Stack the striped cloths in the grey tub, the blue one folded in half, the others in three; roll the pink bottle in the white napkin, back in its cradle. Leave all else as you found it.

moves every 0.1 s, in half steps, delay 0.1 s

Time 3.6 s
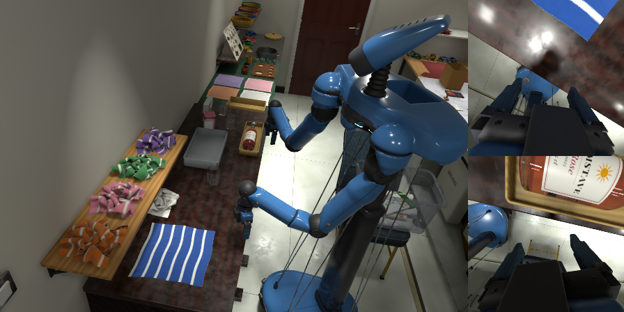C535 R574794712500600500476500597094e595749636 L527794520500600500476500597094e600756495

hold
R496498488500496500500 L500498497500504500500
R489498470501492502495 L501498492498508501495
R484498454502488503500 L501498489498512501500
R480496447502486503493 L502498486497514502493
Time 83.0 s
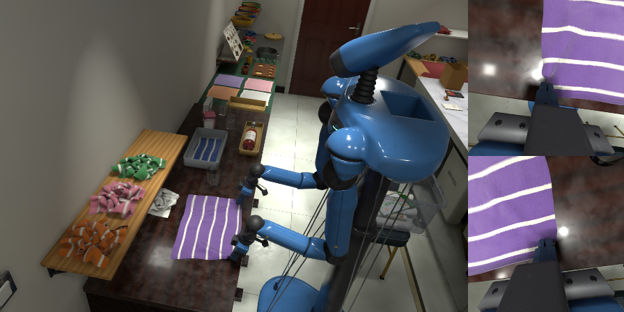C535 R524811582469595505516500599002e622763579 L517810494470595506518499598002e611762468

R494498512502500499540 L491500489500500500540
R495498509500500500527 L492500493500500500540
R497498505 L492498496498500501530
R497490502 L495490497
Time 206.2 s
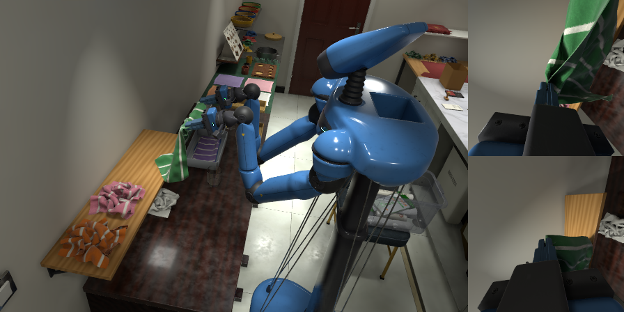C535 R472681604407533515534594503002e542740591 L462680546407535516534594495003e537734516

hold
hold
hold
hold
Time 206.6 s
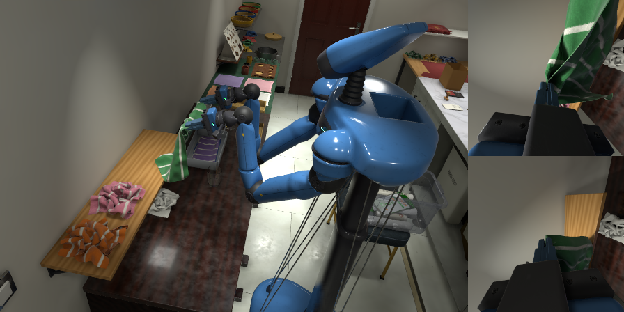C535 R472681604407533515534594503002e542740591 L462680546407535516534594495003e537734516

hold
hold
B497501500
B487507500
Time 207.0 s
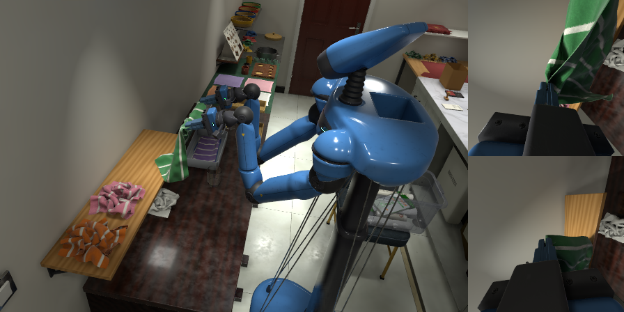C535 R472681604407533515534594503002e542740591 L462680546407535516534594495003e537734516

B474515500
B465521499
B464521499
B471517500
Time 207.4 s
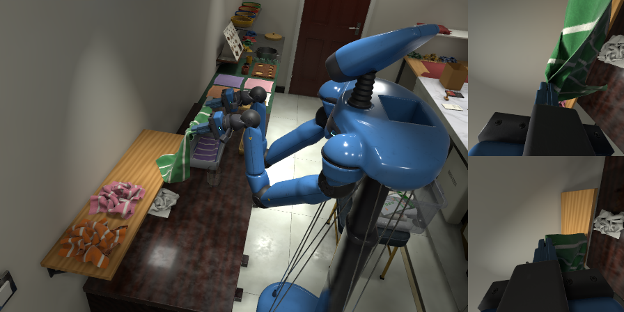C535 R482682596407534515534594502002e551740584 L471681539408535516535594494003e545734509

B484510501
hold
hold
hold
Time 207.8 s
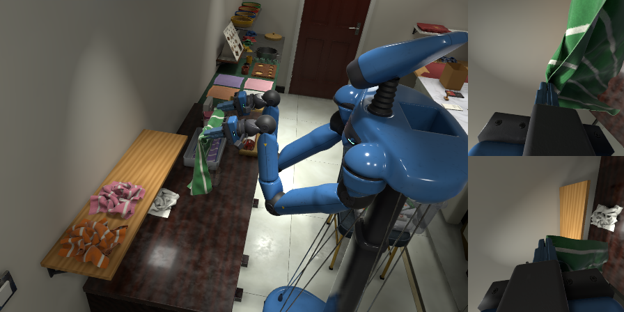C535 R490680588407533515533594503002e559740577 L480679531407534516534594495003e553734502

hold
hold
hold
hold
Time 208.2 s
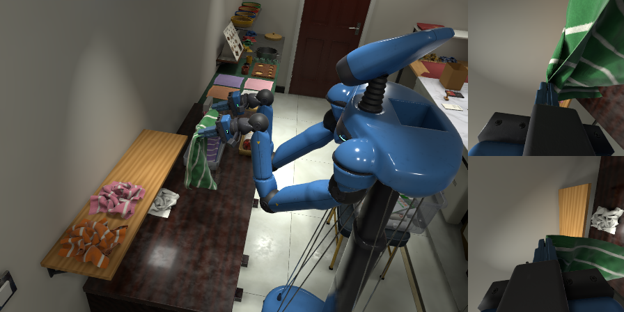C535 R487682591407534515534594503002e558740578 L477680534408535516534594494003e552734504

hold
hold
hold
B500500500
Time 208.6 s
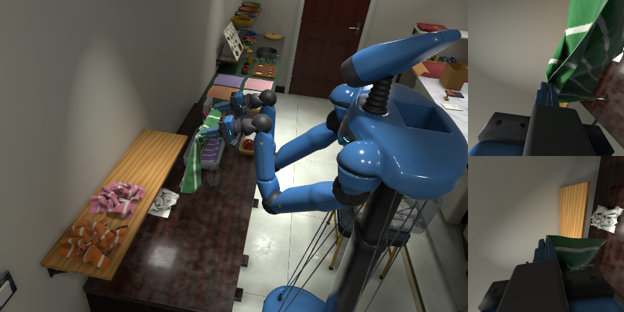C535 R488681590407533515534594503002e558740577 L478680533408535516534594495003e552734503

hold
hold
hold
hold
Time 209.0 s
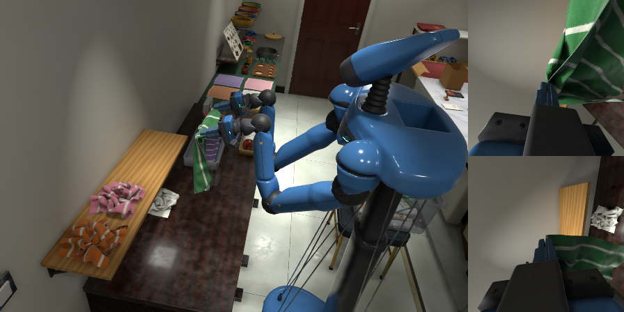C535 R489681590407533515534594503002e558740577 L479680532407534516534594495003e552734503

hold
hold
hold
hold
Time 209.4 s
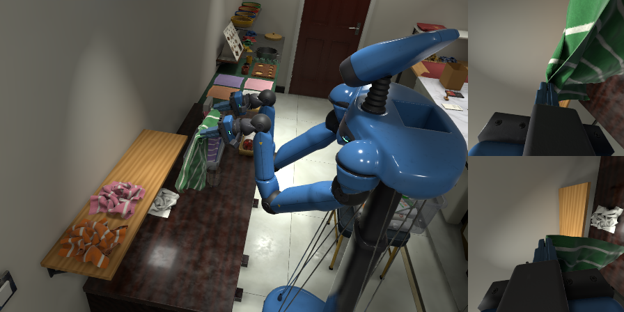C535 R488681591407533515534594503002e558740577 L477680533408535516534594495003e552734503

hold
hold
hold
hold
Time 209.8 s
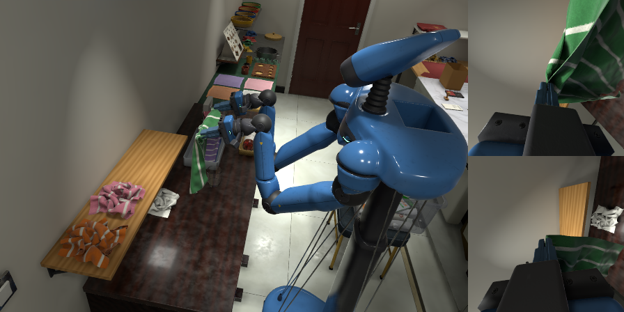C535 R488681590407533515534594503002e558740577 L478680532407535516534594495003e552734503

hold
hold
hold
hold
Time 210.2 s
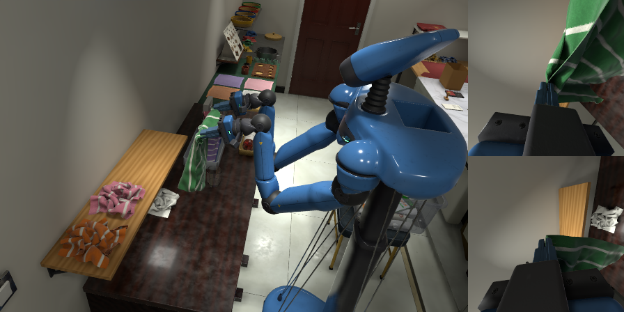C535 R488681590407533515534594503002e558740577 L478680533408535516534594495003e552734503

hold
hold
hold
hold
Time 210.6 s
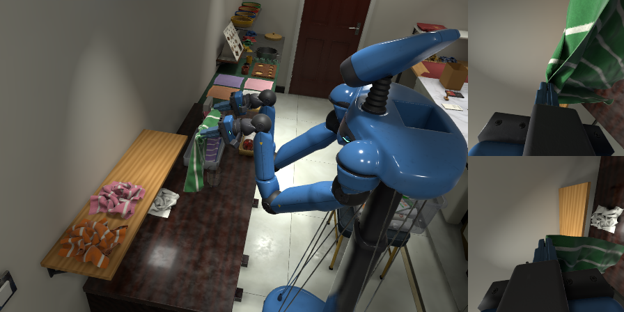C535 R488681590407533515534594503002e558740577 L478680533407535516534594495003e552734503

hold
hold
hold
hold
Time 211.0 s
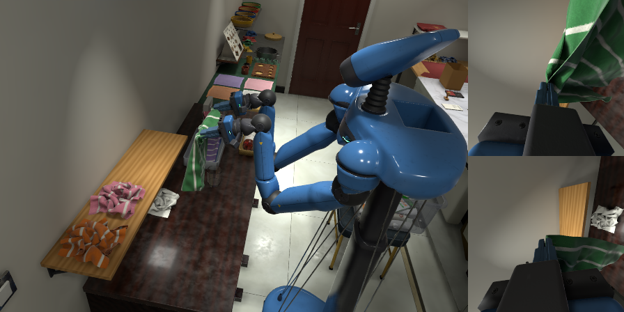C535 R488681590407533515534594503002e558740577 L478680533407535516534594495003e552734503

hold
hold
hold
hold
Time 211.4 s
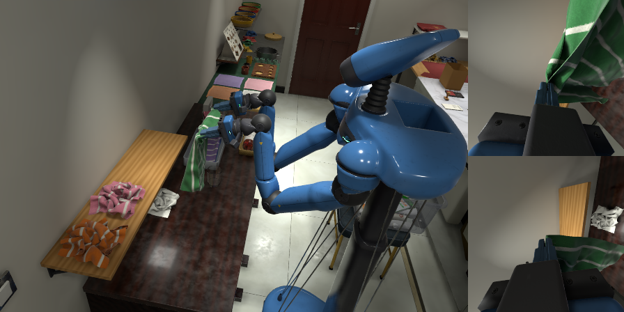C535 R488681590407533515534594503002e558740577 L478680533408535516534594495003e552734503

hold
hold
hold
hold
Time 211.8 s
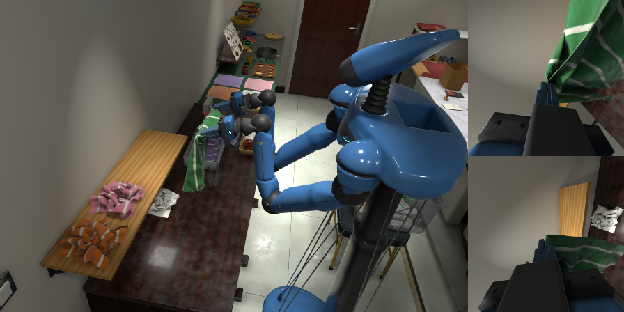C535 R488681590407533515534594503002e558740577 L478680533407535516534594495003e552734503

hold
hold
hold
hold
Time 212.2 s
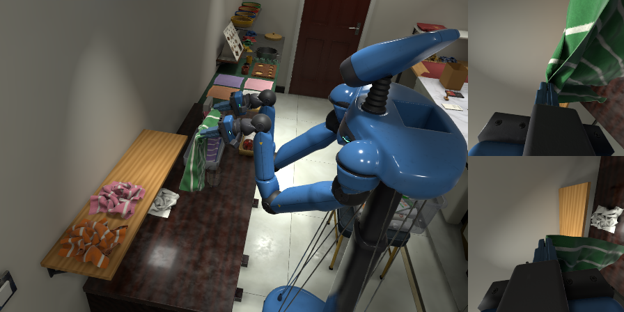C535 R488681590407533515534594503002e558740577 L478680533407535516534594495003e552734503

R496502498500500497500 L496504498499500498500
R490508500498500494500 L490510497499500496500
R484510500497500493500 L486514498499500493500
R483512501498500491500 L482516499498500491500
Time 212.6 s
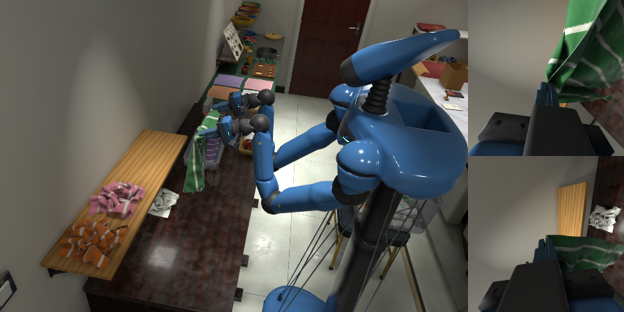C535 R486683590408537514537593502002e557739577 L476682532409538515537593494003e551734502

R482514499500502490500 L480518498497500490500
R482514499498502488500 L480520498497500490500
R479514499496500488500 L479520496498502488500
R478516497496500488500 L476522496497502487500
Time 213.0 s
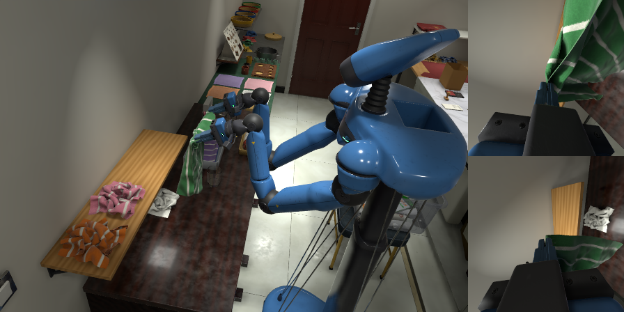C535 R482685590411544515544590500002e555737577 L472686532412544515544590493003e549733501

R476518499497502487500 L476524499497500487500
R474518500497502487500 L476524499497500487500
R476518502497500487500 L475524497497500487500
R477518500497500487500 L475524497497500487500
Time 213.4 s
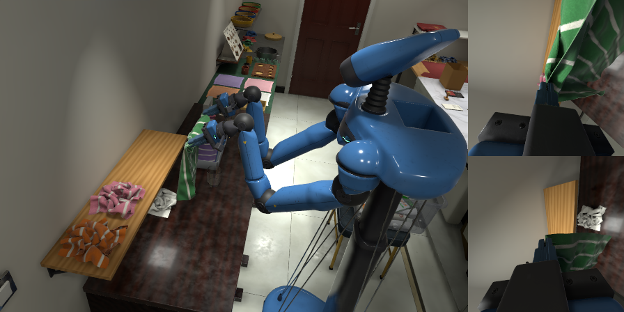C535 R476690590416553514553585498002e552734576 L466691532417553514553585491003e545731500

R476516499497500487500 L475526497497500487500
R476516499497502487500 L476526496497500487500
R476518499497502487500 L476524496497500487500
R476516499497500487500 L478522497497502487500
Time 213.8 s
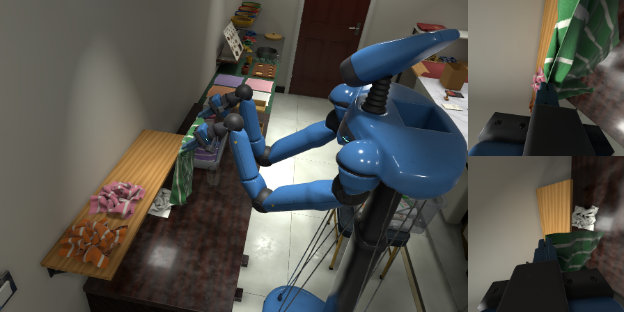C535 R471694590422561514561579496002e549731576 L461697531422562513561579490003e542729498

R477516500496500488500 L478522497498502488500
R480514501497500490500 L478520497498500488500
R482514499497500490500 L480518498497500490500
R484512500497502490500 L483518498498500491500
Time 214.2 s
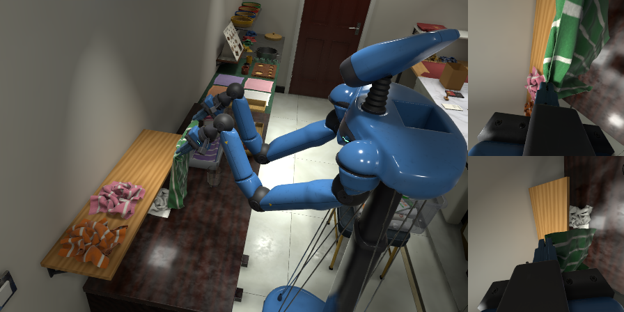C535 R465698590429569512569572494002e546727575 L455703530429570512568572488003e537725496

R484510500498502491500 L486516498498500491500
R486510498499500493500 L486512498498500491500
R489508499499500493500 L489510499499500493500
R493506501 L492510499499500496500
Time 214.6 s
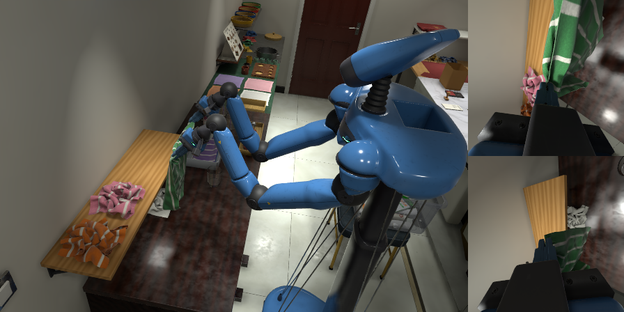C535 R462700590433573512573568493002e544725575 L452706530433574511572568487003e536723496

R496502501499500498500
hold
hold
hold
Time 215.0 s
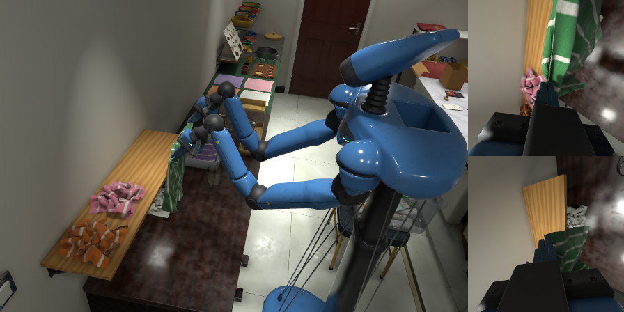C535 R461701590434575511574567492002e543723575 L451707530434574511573567487003e535723495

hold
hold
L499500498
R500500497
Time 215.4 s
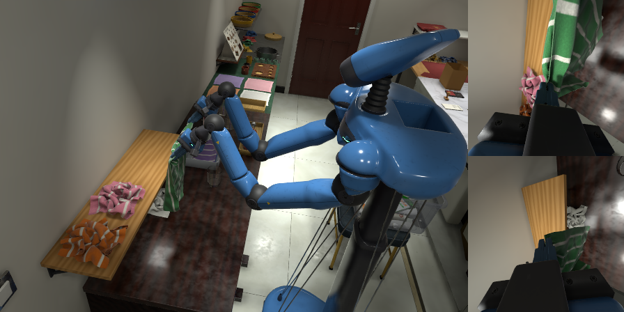C535 R461701590434574511574567492002e543723575 L451707530434574511573567487003e535723495

L500498497
hold
hold
hold
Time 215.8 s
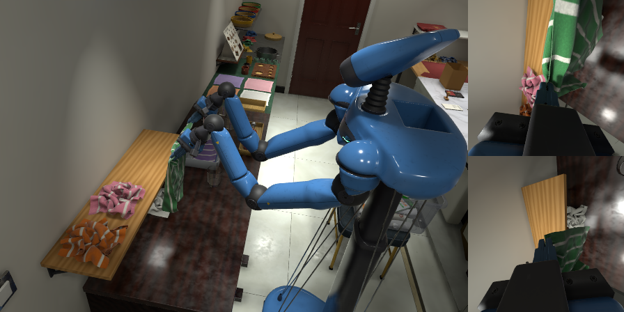C535 R461701590434574511574567492002e543724575 L451707530434574511573567487003e535723495

hold
hold
hold
hold
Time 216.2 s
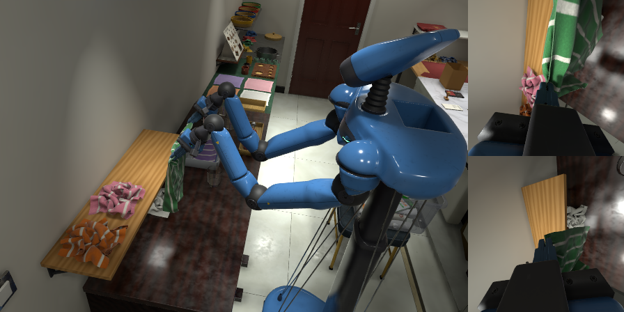C535 R461701590434574511574567492002e543724575 L451707530434574511573567487003e535723495

hold
hold
hold
hold
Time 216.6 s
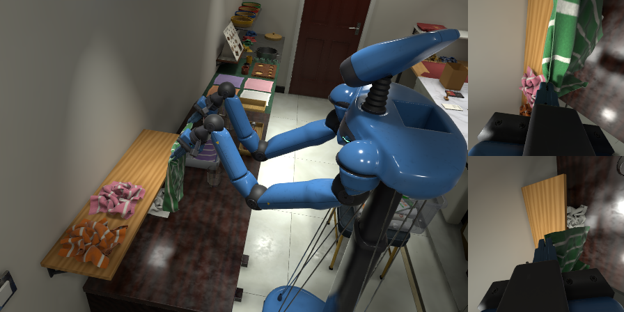C535 R461701590434574511574567492002e543724575 L451707530434574511573567487003e535723495

hold
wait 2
R500500500 L500506500500500497500
R497504500500500497500 L497512500499500496500
R494508499 L494514499499500496500
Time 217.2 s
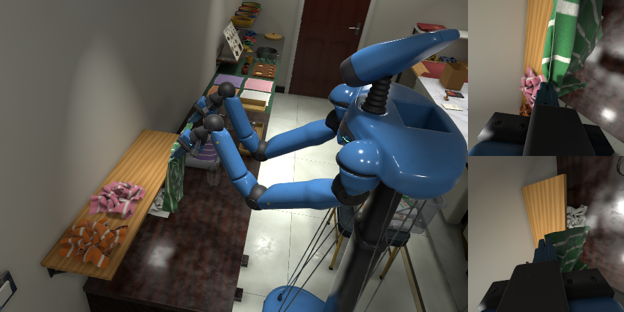C535 R461701590434574511574567492002e543724575 L451707530435575511574566487003e535723495

R492508499500500497500 L493516501501500494500
R492508499 L493520501499500493500
R492508499500500497500 L493520501498500494500
R493510498499500496500 L493522501498500494500
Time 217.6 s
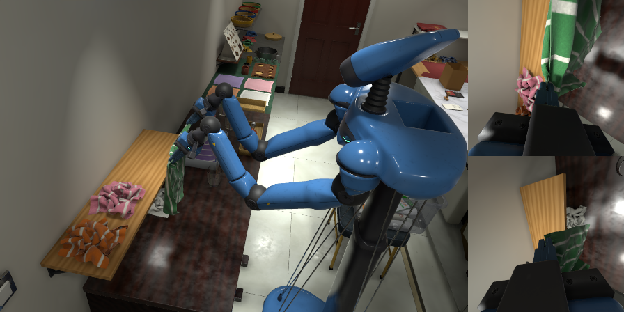C535 R459703590436576511576565492002e543723575 L449711530438578511576563487003e534722494

R492510499 L493522501499500493500
R493508501499500498500 L493522498499500493500
R494508499500500497500 L493520498499500493500
R494508499500500497500 L494518499
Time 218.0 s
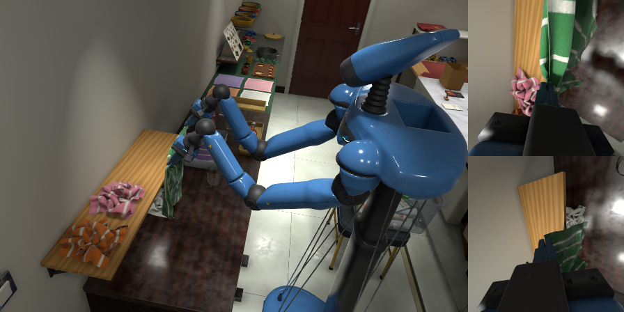C535 R457705589438578511577563492002e542722574 L447717530442581510580559486003e533722494

R493508498 L494516499499500496500
R494506499499500498500 L494512499499500496500
R497504500 L497508500
L500504500499500498500
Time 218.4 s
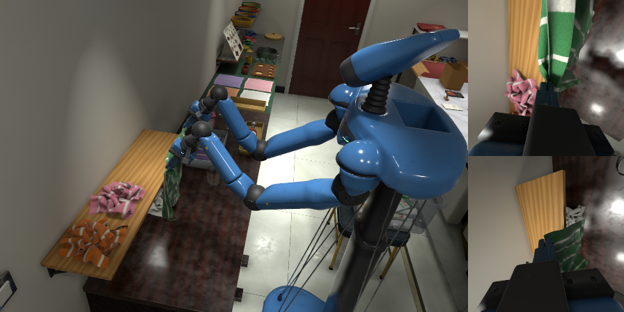C535 R456707589439579511578562492002e542722574 L446720530445583510582556486003e533721493

hold
L500498500
hold
hold
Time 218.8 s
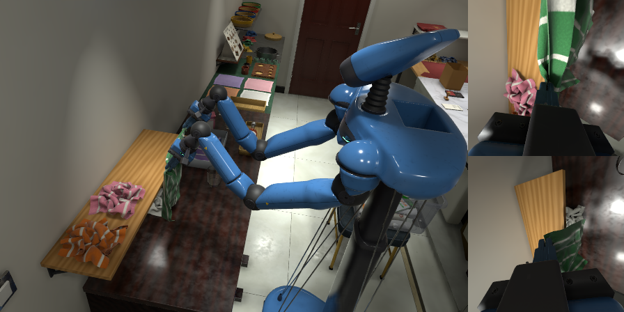C535 R456707589439579511578562492002e542722574 L445721530445583509582556486003e532721493

hold
L502500499
hold
hold
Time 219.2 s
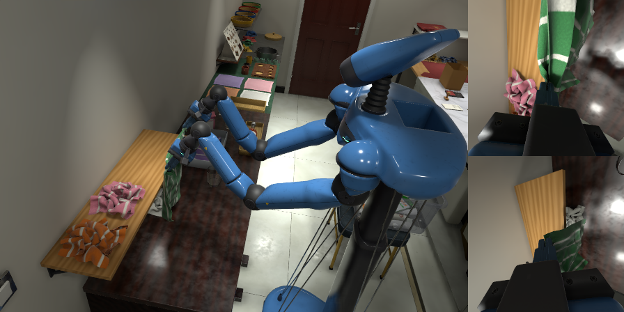C535 R456707589439579511578562492002e542722574 L445721530445583509582556486003e532721493

hold
hold
hold
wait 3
R502502499502500499500 L502506499500500497500
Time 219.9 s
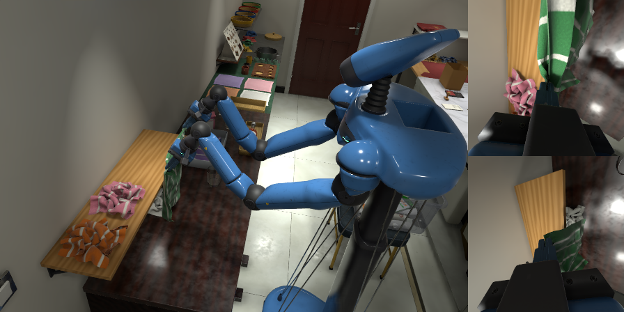C535 R456707589439579511578562492002e542722574 L446721530445583509582556486003e532721493

R502506499500500497500 L502514499
R503508498 L503520498500500497500
R504508499499500498500 L504524499499500496500
R505510496500500497500 L504526499499500496500
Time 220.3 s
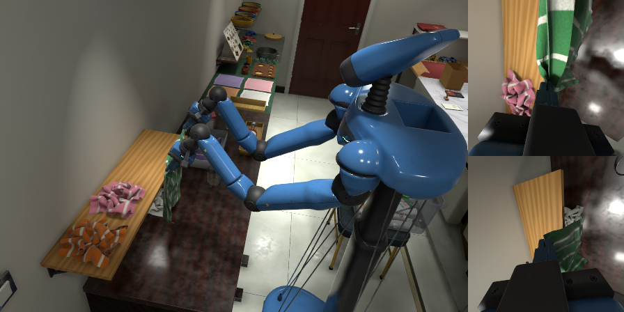C535 R456709589440579511579561492002e542723574 L446724529447584510583554486003e533722493

R505512496500500497500 L506530498499500496500
R505514496 L505530496498500494500
R506512498499500498500 L505530496498500494500
R506510498500500497500 L505528496499500496500
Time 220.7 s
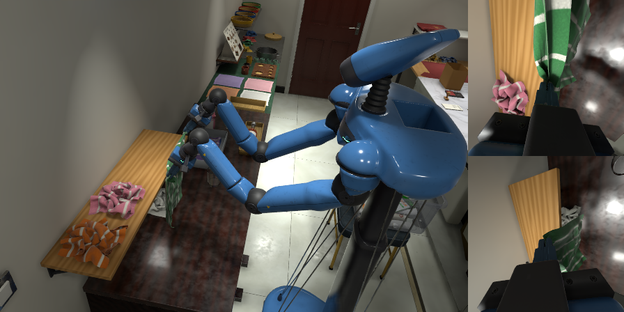C535 R457712588441580510580559492002e543724573 L447730529450586509585551486003e534724492

R504510499500500497500 L505528496499500496500
R503510498 L503526498499500496500
R503508498499500498500 L503524498498500497500
R504506499 L503518498498500497500
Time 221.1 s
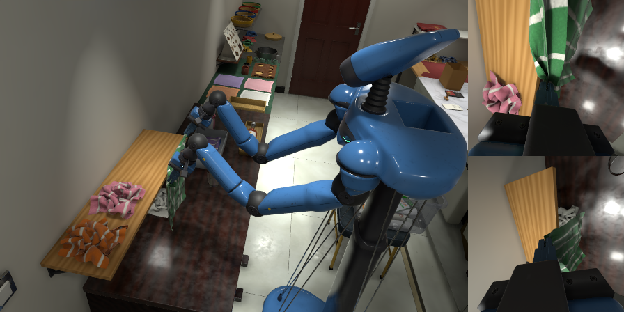C535 R458714587443581510581558492002e544725573 L447737529453588509586548485003e535726491

R503504500 L503512498
R503502500 L502506499
hold
hold
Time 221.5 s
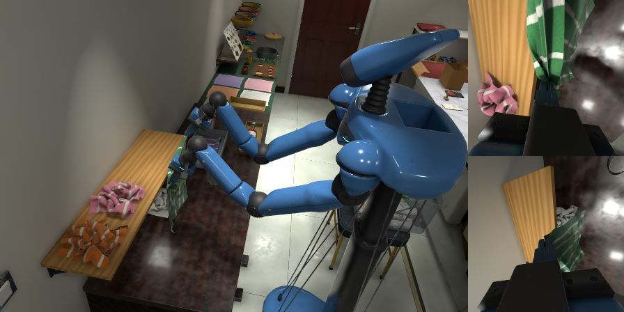C535 R458715587443582510581558492002e545726573 L448739529454588509587547485003e536727490

hold
hold
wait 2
R506500501 L506504498
R513504500 L513506497
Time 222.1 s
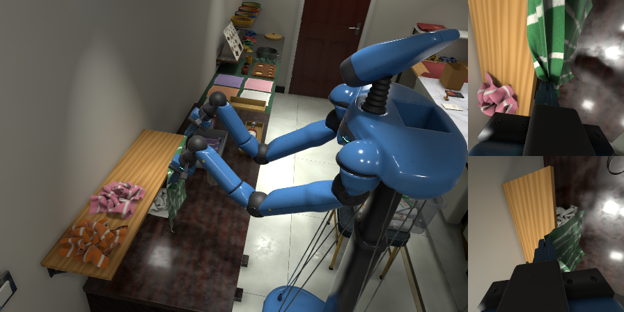C535 R458715587443582510581558492002e545726573 L448739529454588509587547485003e536727490

R519508498501502502500 L519508495500500503500
R520508497 L522510495499500506500
R522508495500500503500 L522512495499500506500
R523510497501500504500 L522512495
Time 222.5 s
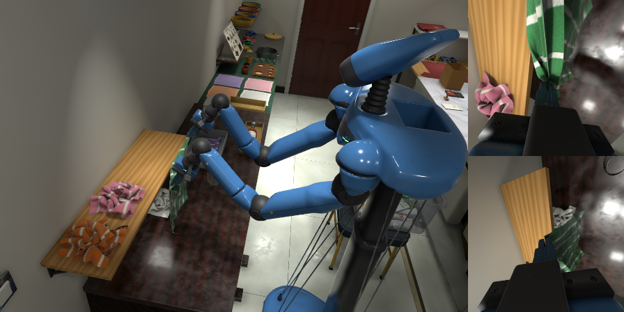C535 R461717587443581511581558491002e547729572 L451741528452587509586549485003e539732489

R525514496501500504500 L523512494500498503500
R525514496 L525514496500498503500
R525514496 L525516496500500503500
R525514496 L525516496
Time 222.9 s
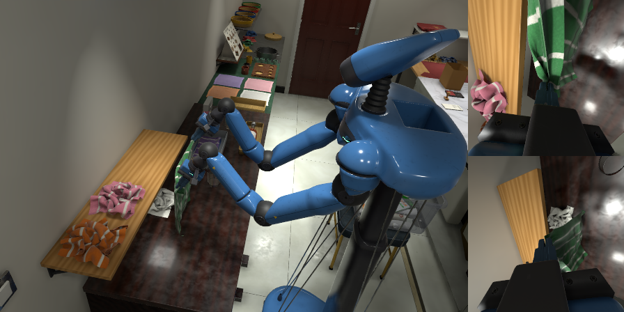C535 R466720586440580511579560492002e552735572 L456744527449586509584552486003e544737488

R529518495 L527518496
R532522495 L531522493
R533526494 L535528493499500498500
R536530494 L535530493
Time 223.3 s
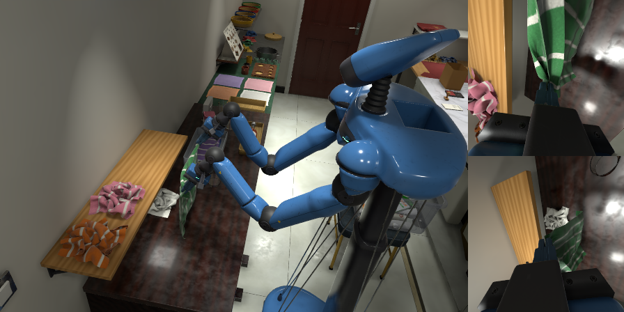C535 R473725584440580511579560492002e559741570 L463749526448585509584552485003e551744486

R538534493 L538534493499500496500
R539534494499500498500 L539536492498500494500
R539534494500500497500 L538536493
R538534493500502497500 L536536494499500496500
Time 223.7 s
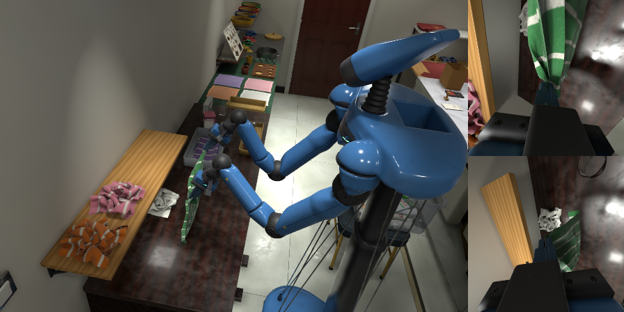C535 R481732583441580510579560492002e565747569 L471755525451587509585550485003e556748483

R533532494 L532532492499500496500
R529528495499500498500 L529528492499500496500
R525522496 L525524496499500496500
R519516498500500497500 L517518496
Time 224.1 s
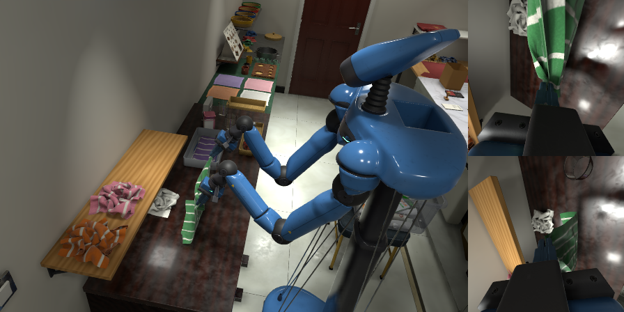C535 R489739582442581510580559491002e575753568 L479763524453588508587548485003e563753480

R510508500 L510510497
hold
R500500500
hold
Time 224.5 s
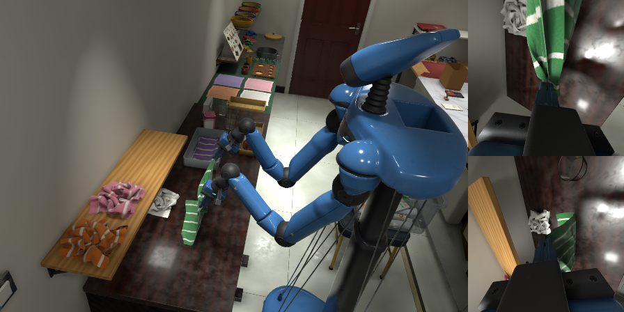C535 R490741581443581511581558491002e576754568 L481765523454588508587547485003e565753479

hold
hold
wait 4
R503500500 L502502499499498498500
R513510500500498500500 L513510500
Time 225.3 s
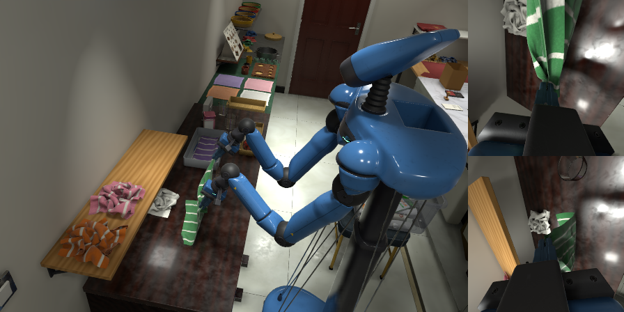C535 R490741581443581511581558491002e576753568 L481765523454588508587547485003e565753479

R526520500 L526520500500498497500
R536528500502498499500 L534528498500496497500
R540532499502496499500 L540532499502494496500
R543536499503494500500 L544538498502494496500
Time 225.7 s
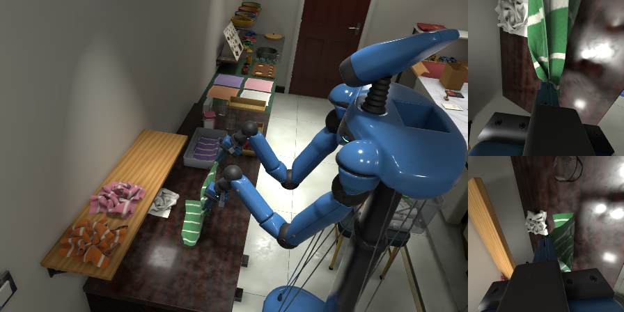C535 R495746581443582510581558493002e582756567 L485769523455589508588545487003e568755478

R546540499504496499500 L547540498501494494500
R548542500503496498500 L547542498501494494500
R548542500502496496500 L547542498501494494500
R546544499500496497500 L546540499501494494500
